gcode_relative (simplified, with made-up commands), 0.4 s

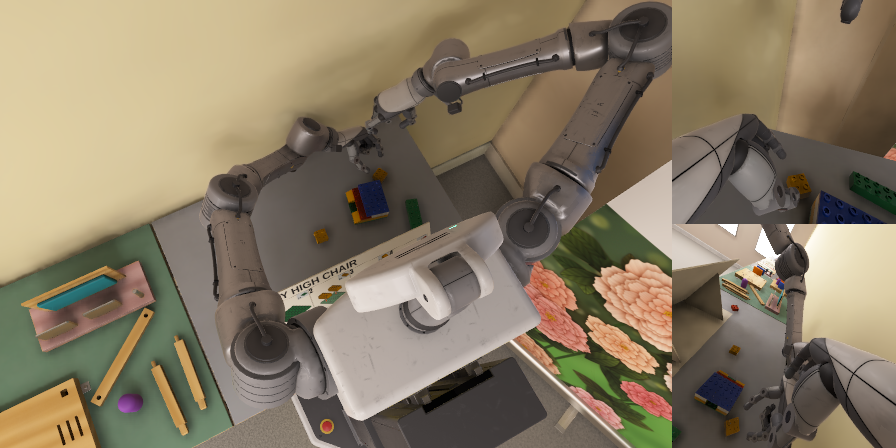R 493 -240 254, -3 2 -100, 24 97 2, 35, tips 14 15 125, 16 86 127, 7 47 80, -11 43 71. L 510 -230 60, -61 -32 -72, -47 88 0, 28, tips 14 -20 134, 16 -82 135, 7 -47 80, -11 -43 71. Base. Camera 16 186 1335, 28 -18 -94, -45 -89 4

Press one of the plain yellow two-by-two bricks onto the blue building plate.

T1 G91 G1 X0.4 Y1.8 Z0.2 A0.0 B0.0 C0.0 S34.8
T2 G91 G1 X-0.7 Y2.1 Z-0.1 A0.0 B0.0 C0.0 S27.9
